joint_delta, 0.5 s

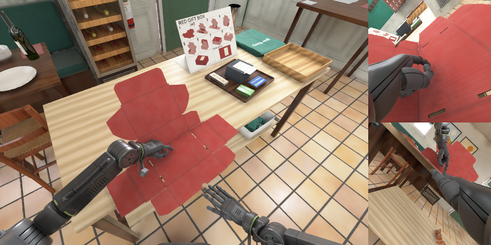R joints -4 56 -64 107 -109 -16 137, 288 -125 722, 32 36 -88, 57 66 48, 25, tips 47 87 63, 23 121 81, 4 129 86, -15 122 82, -33 103 72. L joints 13 32 -37 104 40 -49 -6, 467 94 790, 8 -12 -99, -72 68 -14, 0, tips 27 -66 79, 24 -92 102, 4 -34 54, -9 -32 50, -18 -32 46. Torso joints 754. Base. Head 0 50. Camera 128 -1 1419, 64 0 -77, 0 -100 0

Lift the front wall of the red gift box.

R583438450418447504578499t500500500i500500500m500500500r500500500l499502497 L500477489455486532487500t501500500i501501500m500500501r500500500l500500500 B500500500
